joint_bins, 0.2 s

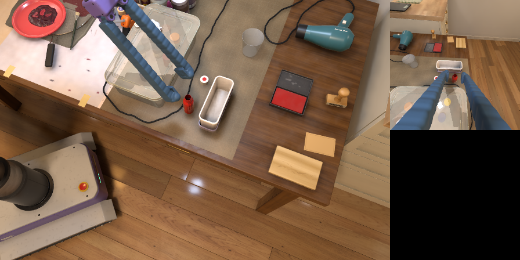R joints -7 46 125 -111 31 -15, 736 -114 143, 38 -44 -81, -77 -64 -1, 54. Torso joints 272. Camera 629 -540 875, 12 35 -93, 93 -38 -2

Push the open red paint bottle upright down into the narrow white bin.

130 132 126 123 129 132 73 128
